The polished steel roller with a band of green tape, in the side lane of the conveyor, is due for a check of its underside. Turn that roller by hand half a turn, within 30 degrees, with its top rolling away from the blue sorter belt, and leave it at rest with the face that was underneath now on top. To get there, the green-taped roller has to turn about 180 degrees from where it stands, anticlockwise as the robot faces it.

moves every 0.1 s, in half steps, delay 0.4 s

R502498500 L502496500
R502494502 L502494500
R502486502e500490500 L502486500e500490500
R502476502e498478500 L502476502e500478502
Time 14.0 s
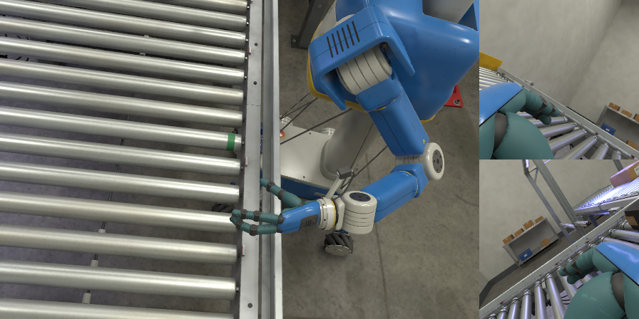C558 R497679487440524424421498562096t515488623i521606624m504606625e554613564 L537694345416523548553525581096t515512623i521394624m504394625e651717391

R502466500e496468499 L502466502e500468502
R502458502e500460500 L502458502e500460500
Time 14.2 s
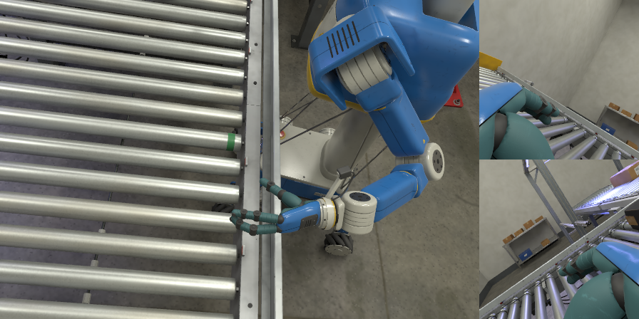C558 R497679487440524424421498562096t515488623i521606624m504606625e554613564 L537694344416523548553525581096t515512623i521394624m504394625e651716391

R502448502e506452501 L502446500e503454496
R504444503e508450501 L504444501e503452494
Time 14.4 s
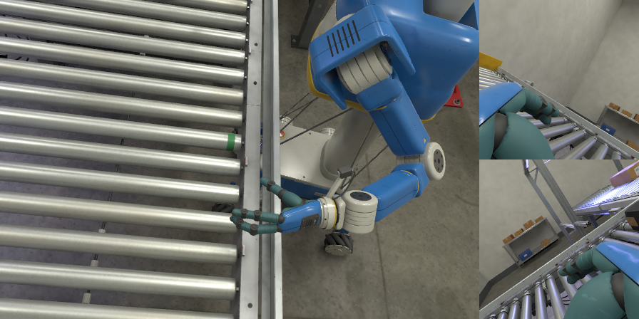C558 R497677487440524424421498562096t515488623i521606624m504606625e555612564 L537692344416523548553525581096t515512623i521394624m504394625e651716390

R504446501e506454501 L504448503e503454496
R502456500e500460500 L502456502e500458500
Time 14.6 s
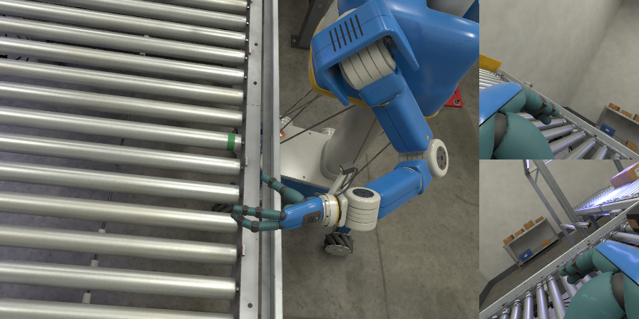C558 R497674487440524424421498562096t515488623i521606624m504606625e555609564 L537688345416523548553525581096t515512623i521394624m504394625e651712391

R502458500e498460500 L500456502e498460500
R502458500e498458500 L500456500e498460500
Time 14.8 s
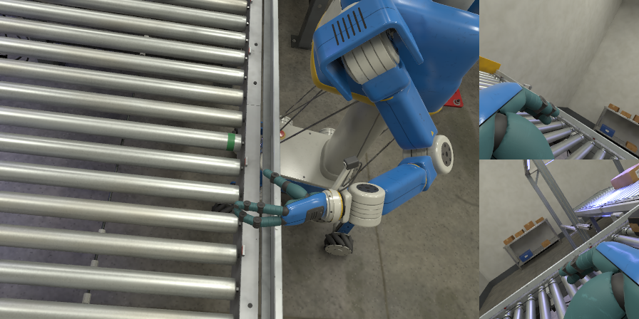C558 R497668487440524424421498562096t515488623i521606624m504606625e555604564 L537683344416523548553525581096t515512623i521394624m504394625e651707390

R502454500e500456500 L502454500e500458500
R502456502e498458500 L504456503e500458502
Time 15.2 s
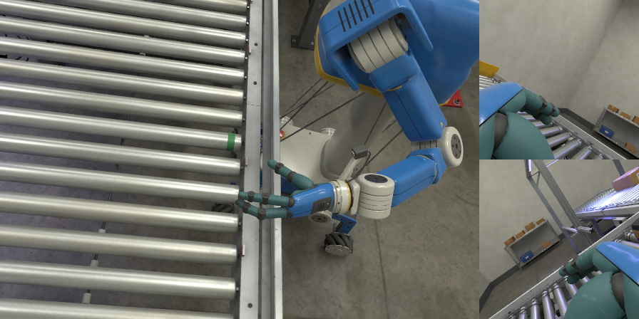C558 R497659487440524424421498562096t515488623i521606624m504606625e556594564 L537673345416523548553525581096t515512623i521394624m504394625e651698390

R502458500e498460500 L502456500e500460500
R504458501e498460500 L502458500e500460500
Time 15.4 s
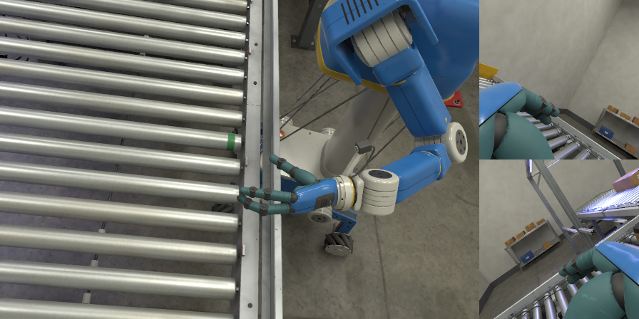C558 R497654487440524424421498562096t515488623i521606624m504606625e556590564 L537669344416523548553525581096t515512623i521394624m504394625e651693390

R504456501e500458500 L502456500e500460500
R502454502e502456500 L502454502e500458498
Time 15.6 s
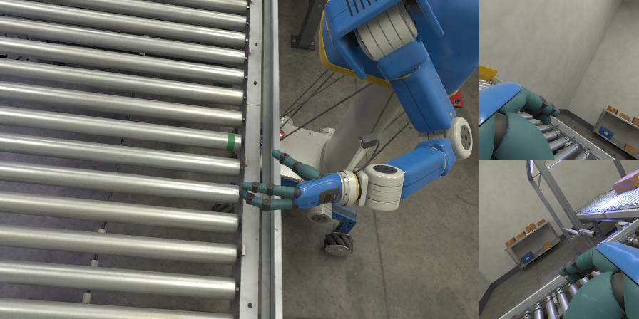C558 R497649487440524424421498562096t515488623i521606624m504606625e556585564 L537664345416523548553525581096t515512623i521394624m504394625e651689390

R502458502e500460500 L502456502e500460500
R502458502e498460500 L502458502e500460502
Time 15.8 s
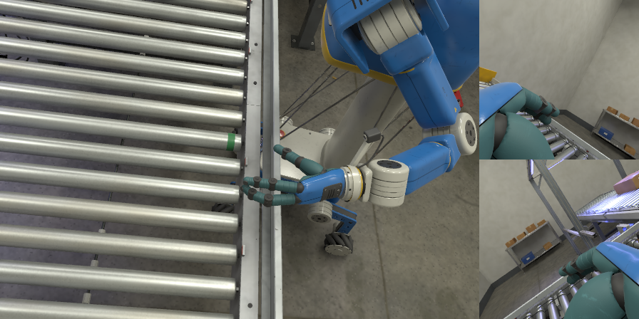C558 R497645487440524424421498562096t515488623i521606624m504606625e556581564 L537660344416524548553525581096t515512623i521394624m504394625e651684390

R502456500e498458500 L502456502e500458502
R502454500e498458500 L502456502e500458502
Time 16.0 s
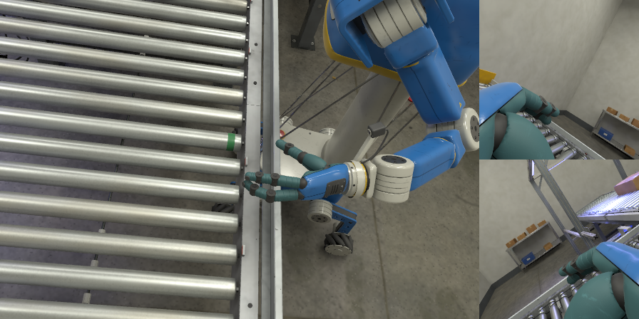C558 R497641487440524424421498562096t515488623i521606624m504606625e556576564 L537655344416523548553525581096t515512623i521394624m504394625e651680390

R504460503e496462499 L502460500e497460504
R504470503e490470498 L502470500e497468506
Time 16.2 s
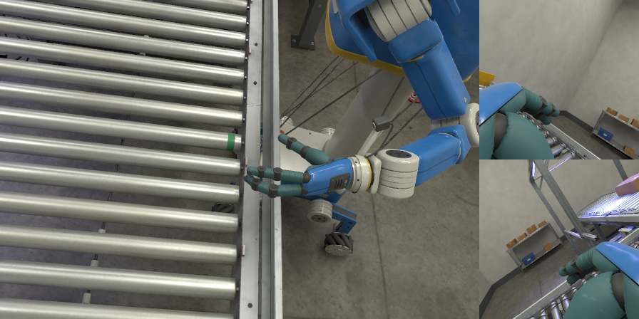C558 R497636487440524424421498562096t515488623i521606624m504606625e556572564 L537651344416523548553525581096t515512623i521394624m504394625e651675390

R502482502e492482497 L502480502e499480506
hold
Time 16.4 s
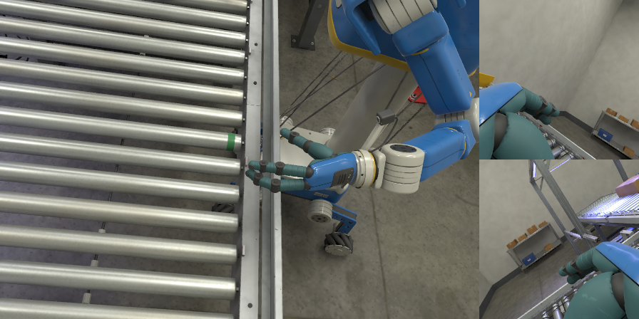C558 R497632487440524424421498562096t515488623i521606624m504606625e556567564 L537646345416523548553525581096t515512623i521394624m504394625e651671390

hold
L504496501
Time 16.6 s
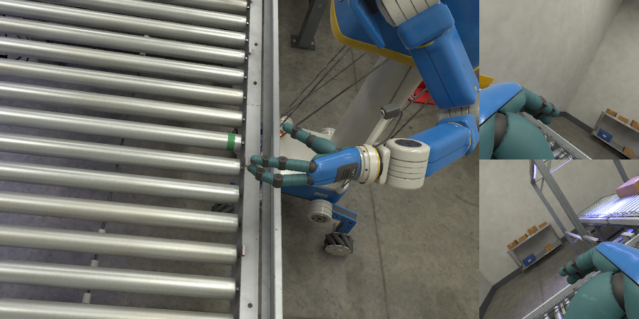C558 R497628487440524424421498562096t515488623i521606624m504606625e555563564 L537643344416523548553525581096t515512623i521394624m504394625e651667390

hold
hold
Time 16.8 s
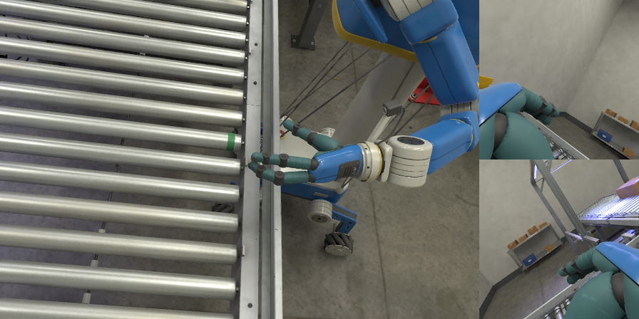C558 R497627487440524424421498562096t515488623i521606624m504606625e554561564 L537642345416523548553525581096t515512623i521394624m504394625e651664391

Lt501500500i500499500
Lt524485503i501491496m500495499
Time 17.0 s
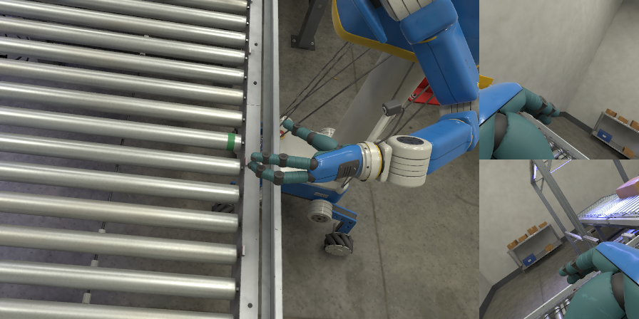C558 R497627487440524424421498562096t515488623i521606624m504606625e554561564 L537642345416523548553525581096t515512623i521394624m504394625e651664391

Lt552455494i502480490m500483497
Lt557427475i505465476m500470490
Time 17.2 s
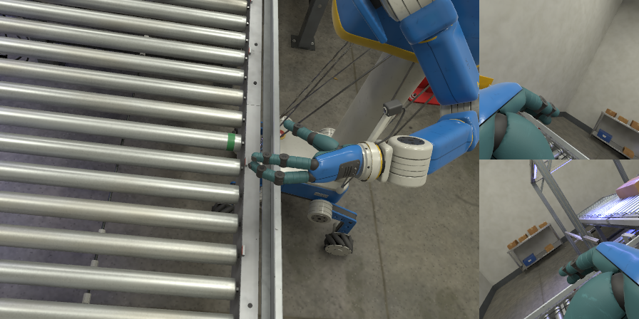C558 R497627487440524424421498562096t515488623i521606624m504606625e554561564 L537641345416523548553525581096t515512623i521394624m504394625e651664391

Lt527413457i505469475m500464481
Lt492428459i503483484m500473482
Lt480458475
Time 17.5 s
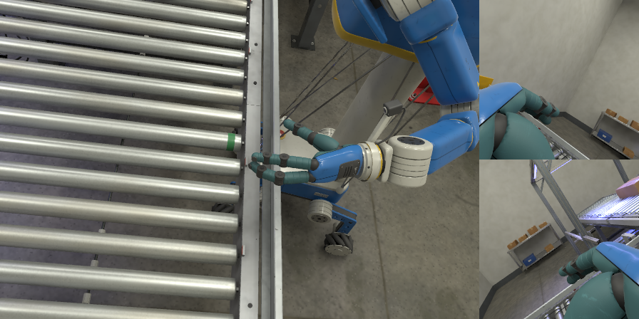C558 R497627487440524424421498562096t515488623i521606624m504606625e554561564 L537641344416523548553525581096t522509624i521393624m504393625e651664391

Li500501501m500497497
Lt492499502i495516515m500513510
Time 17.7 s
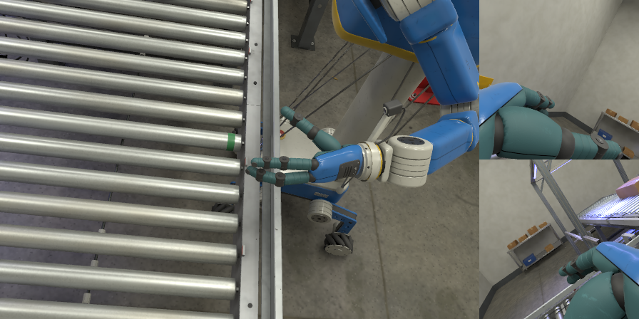C558 R497627487440524424421498562096t515488623i521606624m504606625e554561564 L537641344416523548553525581082t568471617i524374614m504375622e651664391

Lt493515510i490546528m500555521
Lt486529512i492575525m501594496
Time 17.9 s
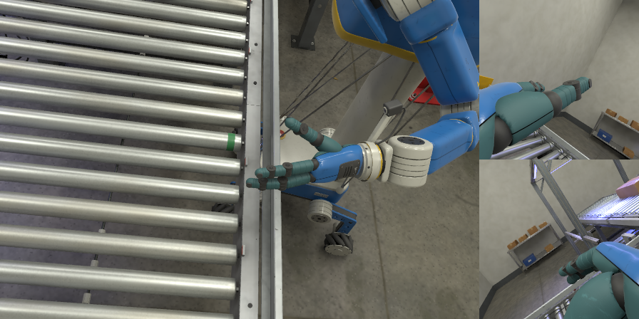C558 R497627487440524424421498562096t515488623i521606624m504606625e554561564 L537641344416523548553525581046t575416586i526358599m504353608e651664391

Lt476541505i496575510m502586462
Lt471541494i500550498m502546454
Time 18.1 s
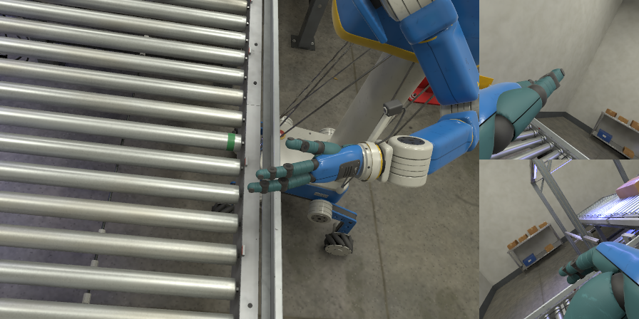C558 R497627487440524424421498562096t515488623i521606624m504606625e554561564 L537641344416523548553525581032t562400576i526357598m504349604e651664391

Lt478529493i501519497
Lt488514495
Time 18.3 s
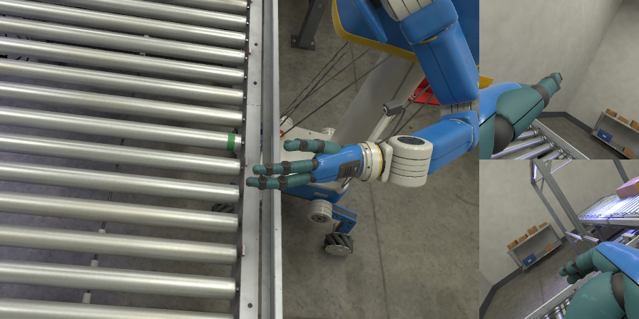C558 R497627487440524424421498562096t515488623i521606624m504606625e554561564 L537641344416523548553525581015t557404582i521376615m504371619e651664391

Lt494504498i500502500m500501495
Lt505502499
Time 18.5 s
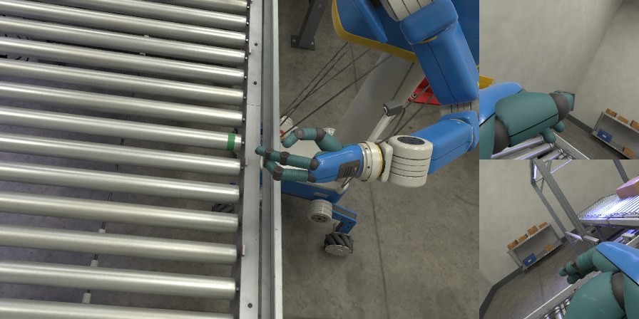C558 R497627487440524424421498562096t515488623i521606624m504606625e554561564 L537641345416523548553525581000t544426589i516430629m505444605e651664391

Lt507501500
Lt507501500
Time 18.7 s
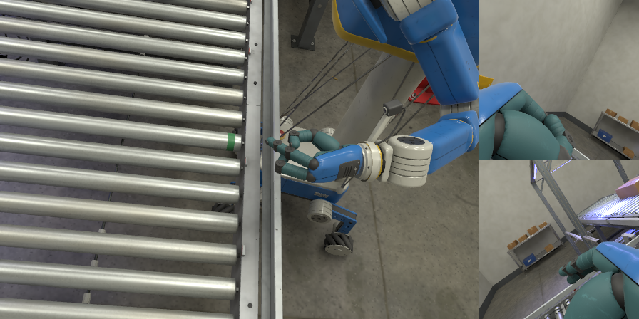C558 R497627487440524424421498562096t515488623i521606624m504606625e554561564 L537641345416523548553525581000t528451583i517449626m506456579e651664391

Lt507500499i500499500
Lt507500498
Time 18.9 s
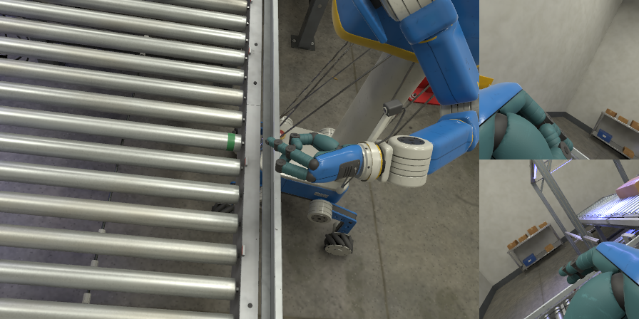C558 R497627487440524424421498562096t515488623i521606624m504606625e554561564 L537641345416523548553525581000t523454581i517450625m506456577e651664391

Lt507500498
Lt507500498
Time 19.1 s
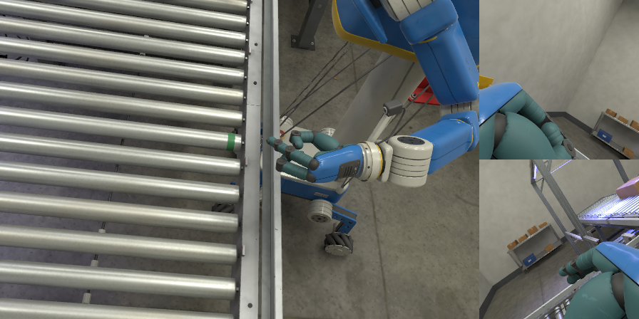C558 R497627487440524424421498562096t515488623i521606624m504606625e554561564 L537641344416523548553525581000t527455581i517451625m506457575e651664391

Lt507499498
Lt507499497
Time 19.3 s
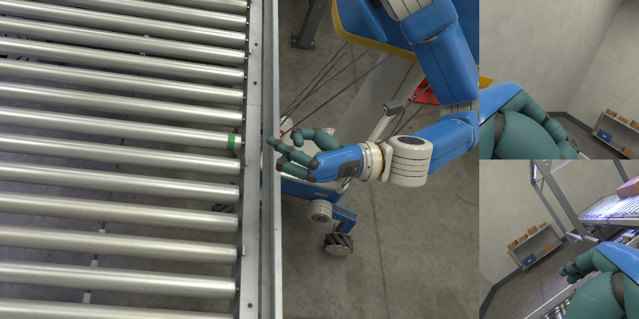C558 R497627487440524424421498562096t515488623i521606624m504606625e554561564 L537641344416523548553525581000t531455581i517451625m506457575e651664391

Lt506499497
Lt506499496
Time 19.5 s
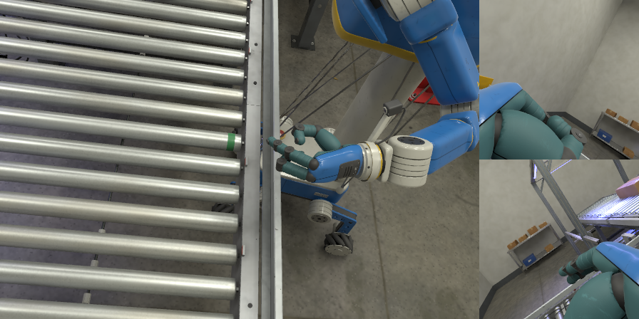C558 R497627487440524424421498562096t515488623i521606624m504606625e554561564 L537641344416523548553525581000t536455580i517450625m506457575e651664391

Lt506499496
Lt506498496
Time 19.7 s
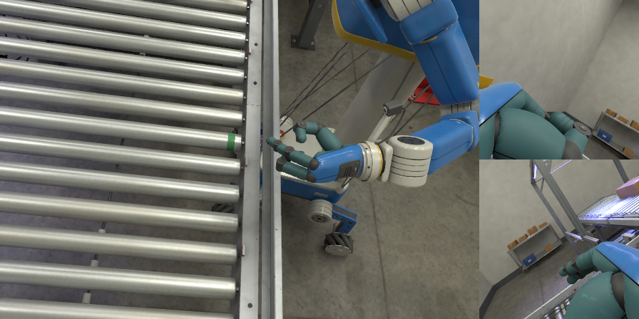C558 R497627487440524424421498562096t515488623i521606624m504606625e554561564 L537641344416523548553525581000t541455578i517450625m506457575e651664391

Lt505498495
Lt505498495
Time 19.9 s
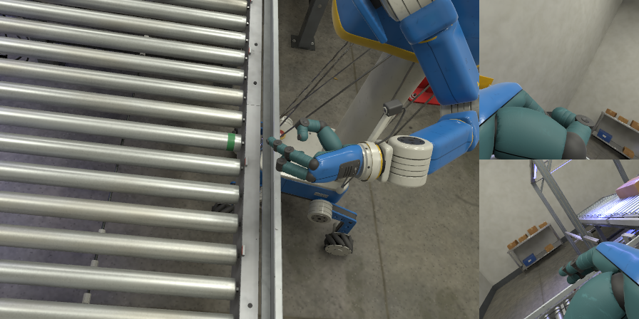C558 R497627487440524424421498562096t515488623i521606624m504606625e554561564 L537641344416523548553525581000t545454576i517450625m506457575e651664391

L504494503t505498495
Lt504498495
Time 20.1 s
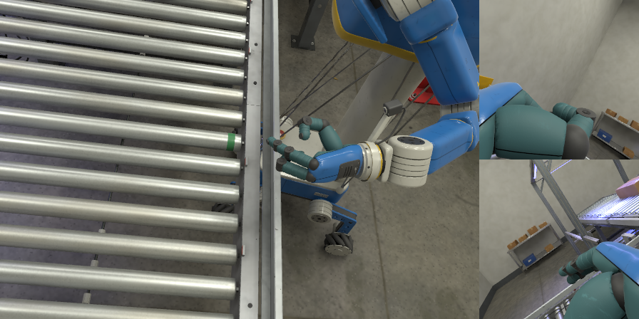C558 R497627487440524424421498562096t515488623i521606624m504606625e554561564 L537641345416523548553525581000t549454574i517450625m506457575e651664391

Lt504498494
Lt503497494
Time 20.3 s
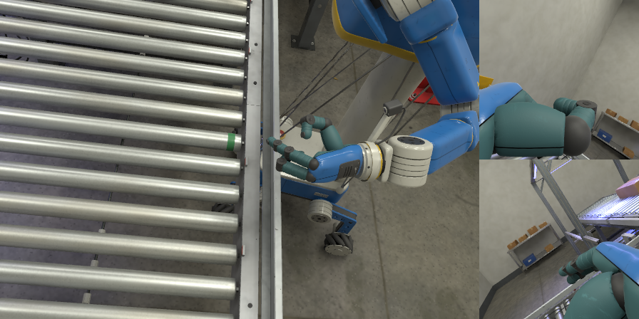C558 R497627487440524424421498562096t515488623i521606624m504606625e554561564 L537641344416523548553525581000t553452571i517450625m506457575e651664391

Lt503497494
Lt503497494
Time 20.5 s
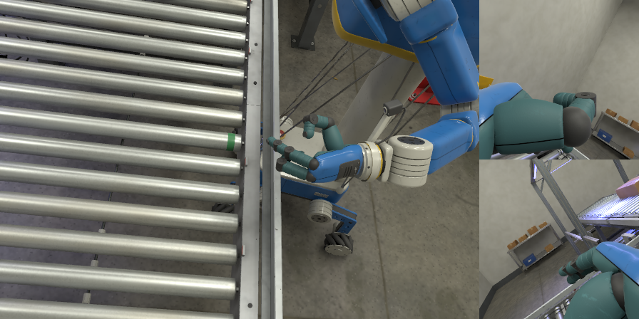C558 R497627487440524424421498562096t515488623i521606624m504606625e554561564 L537641345416523548553525581000t556451568i517450625m506457575e651664391

L492504511494500499500t502497494
L473516524487502496500t502497494
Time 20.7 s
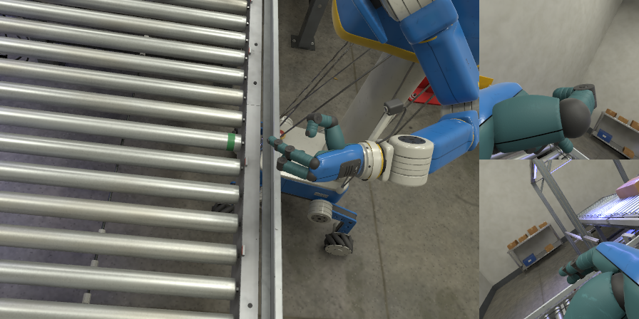C558 R497627487440524424421498562096t515488623i521606624m504606625e554561564 L537641345416523548553525581000t558450564i517450625m506457575e651664391

L453530538479504492500t501497495
L439542548473506491500
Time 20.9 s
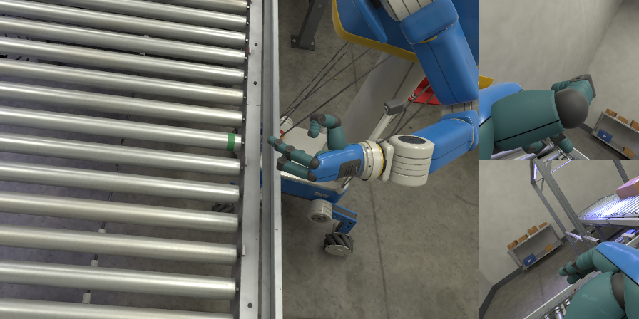C558 R497627487440524424421498562096t515488623i521606624m504606625e554561564 L537641345416523548553525581000t560448560i517450625m506457575e651664391

L429548555469506491500
L427550558470506489500
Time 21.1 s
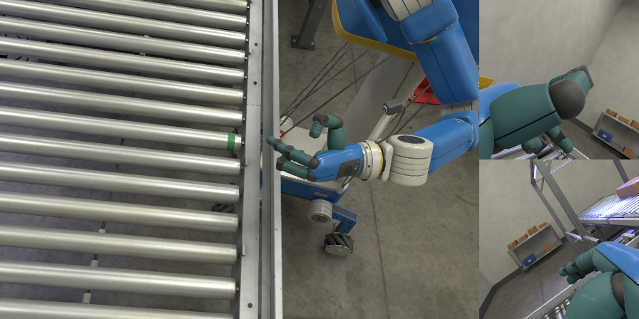C558 R497627487440524424421498562096t515488623i521606624m504606625e554561564 L536642345416525548553526580000t562446556i517450625m506457575e651664391

L429550559470506489500
L429550557470506489500
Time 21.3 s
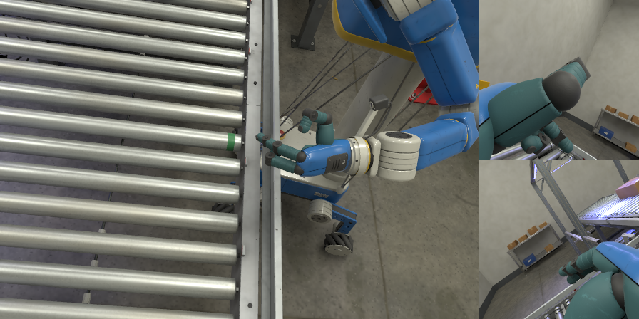C558 R497627487440524424421498562096t515488623i521606624m504606625e554561564 L532645349417530547555531578000t563444552i517450625m506457575e650665389

L429550557471506489500
L429550557471504491500
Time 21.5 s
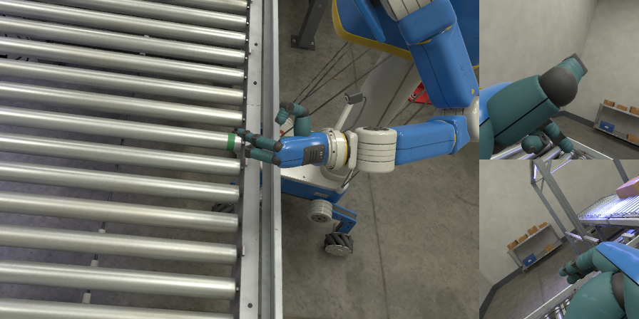C558 R497627487440524424421498562096t515488623i521606624m504606625e554561564 L524651354419538545558537572000t563443551i517450625m506457575e647666387

L429550557471504491500
L429550557473504489500
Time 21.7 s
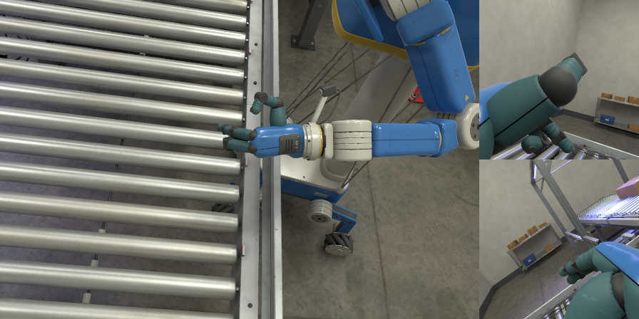C558 R497627487440524424421498562096t515488623i521606624m504606625e554561564 L516657360422546542561542567000t563443551i517450625m506457575e643668384

L429550557473506489500
L431550557475506492500
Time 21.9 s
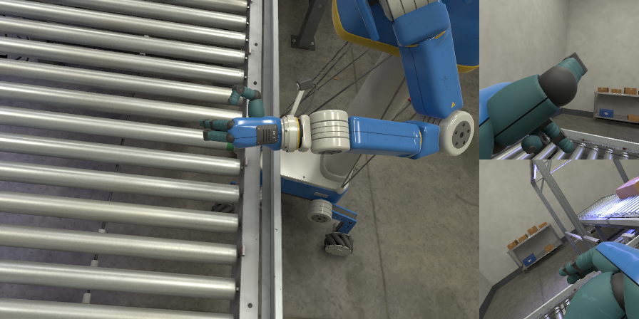C558 R497627487440524424421498562096t515488623i521606624m504606625e554561564 L508663366425554539565546560000t563443551i517450625m506457575e636674384

L431552557475504492500e433530521
L429552557477504492500e431526520
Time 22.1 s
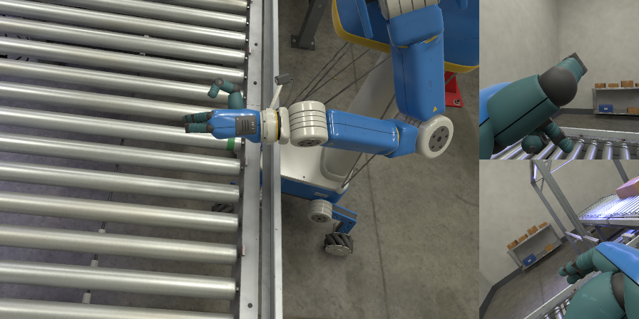C558 R497627487440524424421498562096t515488623i521606624m504606625e554561564 L501669372427560534567550555000t563443551i517450625m506457575e628680387

L429550557477504492500e432520515
L429550557479504492500e432516516
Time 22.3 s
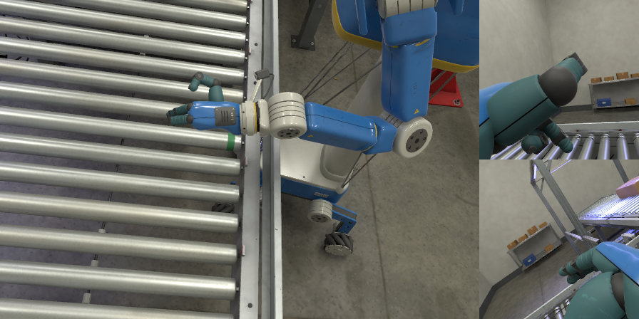C558 R497627487440524424421498562096t515488623i521606624m504606625e554561564 L493675378430565530570553548000t563443551i517450625m506457575e620684389

L429552559479504492500e433512513
L429552557481504493500e432510516
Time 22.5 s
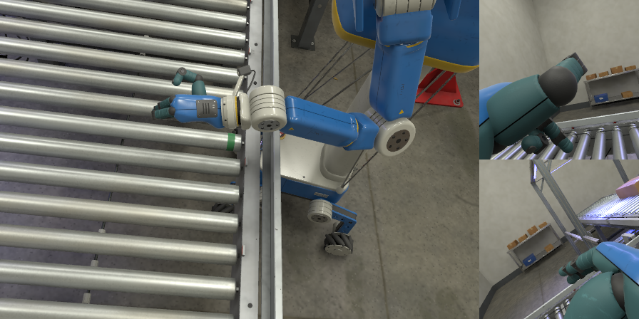C558 R497627487440524424421498562096t515488623i521606624m504606625e555561564 L485681384433570525572554542000t563443551i517450625m506457575e613688392

L429550557483504495500e430506516
L431550557485502495500e430502516
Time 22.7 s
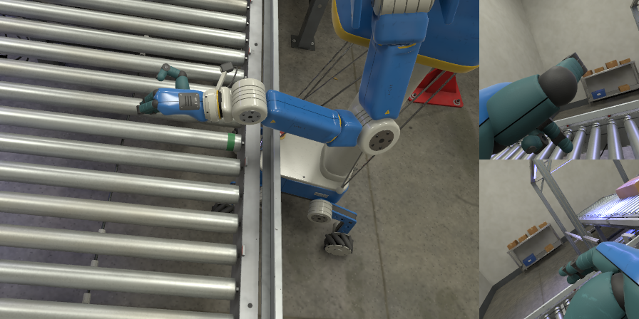C558 R497627487440524424421498562096t515488623i521606624m504606625e555561564 L478687389436574520575555537000t563443551i517450625m506457575e606690394

L429552557485502495500e426500515
L429552557487502496500e425498523
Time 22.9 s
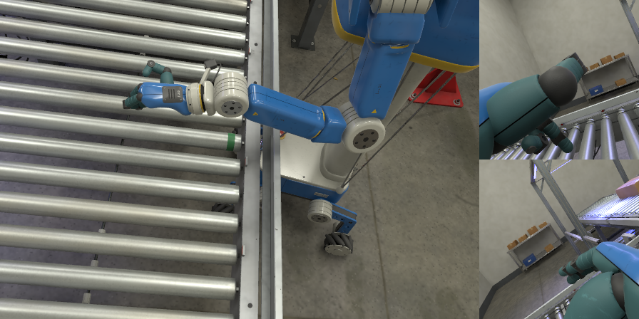C558 R497627487440524424421498562096t515488623i521606624m504606625e555560564 L470694395438577515577556531000t563443551i517450625m506457575e598691395

L429552557489502496500e423494523
L431552557490502496500e423488523
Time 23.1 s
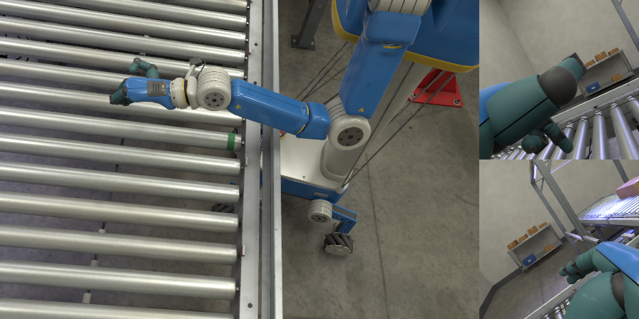C558 R497627487440524424421498562096t515488623i521606624m504606625e555560564 L462700401440579511579556526000t563443551i517450625m506457575e591692397

L439546548492502497500e431486524
L455532537494502499500e446488521
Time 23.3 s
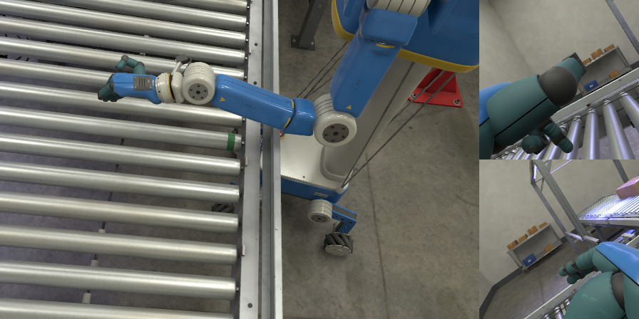C558 R497627487440524424421498562096t515488623i521606624m504606625e554561564 L454706407441581507580556523000t563443551i517450625m506457575e583692399

L476518522e468492511
L492504509
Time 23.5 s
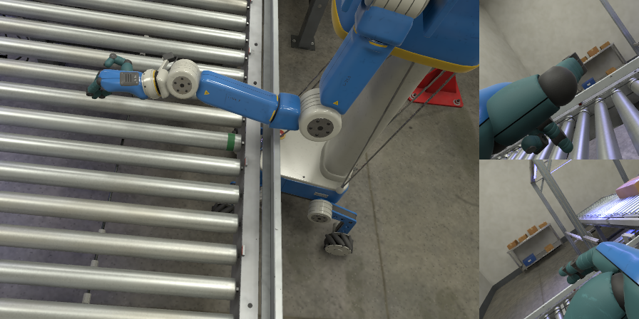C558 R497627487440524424421498562096t515488623i521606624m504606625e555561564 L446712412443582504581556520000t563443551i517450625m506457575e575692402

hold
hold
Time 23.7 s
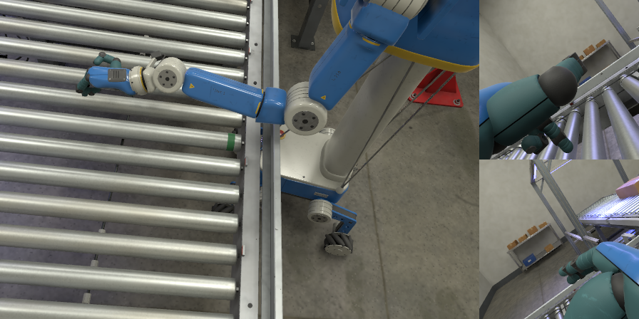C558 R497627487440524424421498562096t515488623i521606624m504606625e555560564 L439717418444583501582555517000t563443551i517450625m506457575e568690404

hold
hold
